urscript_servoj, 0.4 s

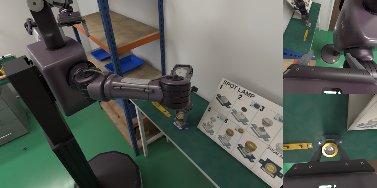R joints 95 60 -115 101 -69 -2 -47, 455 -319 869, 1 0 -100, -6 -100 0, 51. L joints 4 97 65 137 -84 82 -97, 199 178 1282, -13 -59 -80, -99 5 12, 110. Torso joints 747. Base. Camera -88 -788 1621, 43 65 -63, 78 -62 -11
servoj([1.6617, 1.0544, -2.0049, 1.7597, -1.2081, -0.0271, -0.8185]) # right
rq_move(136) # right
servoj([0.0763, 1.6919, 1.1360, 2.3977, -1.4708, 1.4378, -1.6989]) # left
rq_move(0) # left
set_torso([0.747])
set_base([0.000, 0.000, 0.0000])

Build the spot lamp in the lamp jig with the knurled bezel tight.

servoj([1.5867, 1.0649, -1.9131, 1.7460, -1.2419, -0.0505, 0.0462]) # right
rq_move(152) # right
servoj([0.0760, 1.6871, 1.1354, 2.4022, -1.4716, 1.4359, -1.6989]) # left
set_torso([0.748])
set_base([0.000, 0.000, 0.0001])
